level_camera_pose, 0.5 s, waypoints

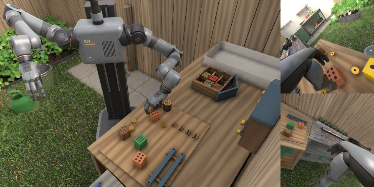R -518 623 727, 1 100 0, 37 -1 -93, 96, tips 17 -13 122, 29 106 123, 6 107 125, -18 107 121. L 34 851 777, 0 100 1, 90 0 44, 66, tips 17 -6 124, 27 -88 125, 6 -88 125, -13 -40 66. Base. Camera 946, -4 68 73, 100 5 0
R371656432501600500537499407096t500500500i500500500m500500500r500500500 L508713444500600501590500544066t500500500i500500500m500500500r500500500 B500500500

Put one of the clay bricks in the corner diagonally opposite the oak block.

L509719444500600501590500545066m500499500
